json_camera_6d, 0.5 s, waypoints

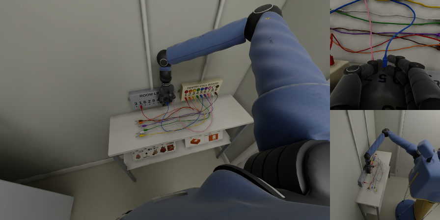R 16 -61 948, 5 62 78, -96 25 -13, 7, tips 0 -16 176, 15 14 178, -15 13 178. Base. Head -22 48. Camera 792, 0 -67 -75
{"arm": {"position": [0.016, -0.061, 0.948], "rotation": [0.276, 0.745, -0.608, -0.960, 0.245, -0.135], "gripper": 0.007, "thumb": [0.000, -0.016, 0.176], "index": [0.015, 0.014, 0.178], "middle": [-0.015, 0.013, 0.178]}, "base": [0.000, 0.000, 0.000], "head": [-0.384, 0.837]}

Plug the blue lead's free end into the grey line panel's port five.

{"arm": {"position": [0.014, -0.066, 0.950], "rotation": [0.277, 0.747, -0.604, -0.960, 0.246, -0.136], "gripper": 0.012, "thumb": [0.000, -0.019, 0.176], "index": [0.015, 0.017, 0.178], "middle": [-0.015, 0.017, 0.178]}, "base": [0.000, 0.000, 0.000], "head": [-0.384, 0.837]}
